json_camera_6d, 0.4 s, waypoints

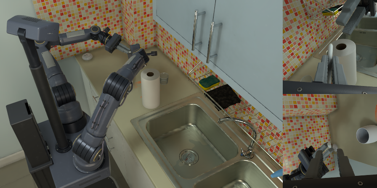R -42 -228 1687, -17 -22 96, 20 95 26, 26. L -81 -252 1765, 86 49 -14, -50 77 -38, 8. Base. Camera 1339, -4 -73 -68
{"right": {"position": [-0.042, -0.228, 1.687], "rotation": [0.965, -0.234, 0.117, 0.198, 0.946, 0.256], "gripper": 0.026}, "left": {"position": [-0.081, -0.252, 1.765], "rotation": [0.081, -0.399, -0.913, -0.503, 0.774, -0.384], "gripper": 0.008}, "base": [0.000, 0.000, 0.000]}

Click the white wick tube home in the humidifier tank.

{"right": {"position": [-0.040, -0.226, 1.684], "rotation": [0.965, -0.238, 0.111, 0.203, 0.945, 0.257], "gripper": 0.026}, "left": {"position": [-0.079, -0.249, 1.762], "rotation": [0.082, -0.398, -0.914, -0.503, 0.775, -0.383], "gripper": 0.000}, "base": [0.000, 0.015, 0.005]}
